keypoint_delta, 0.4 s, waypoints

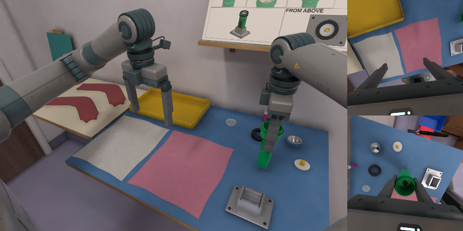R 242 433 458, 0 100 0, -38 0 -93, 57. L -98 374 537, 0 100 0, 79 0 -61, 128. Base. Camera 560, -4 58 81, 100 8 0

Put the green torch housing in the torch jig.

R496482494452500492550500506 L500500500 B500500500
